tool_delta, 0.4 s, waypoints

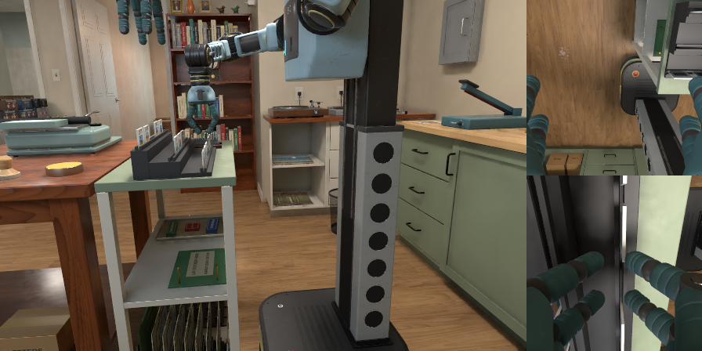R -190 115 1091, 1 100 1, 100 -2 10, 16, tips 19 -16 131, 19 16 131, -19 16 131, -19 -16 131. L -215 -109 676, 0 100 0, -10 0 99, 112, tips 19 66 131, 19 -66 131, -19 -66 131, -19 66 131. Base. Camera 1005, -1 24 97, 100 2 0

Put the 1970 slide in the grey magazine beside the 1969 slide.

R345510506501499500501t500500500i500500499m500500500r500500500 L500499500500500500500 B500500500
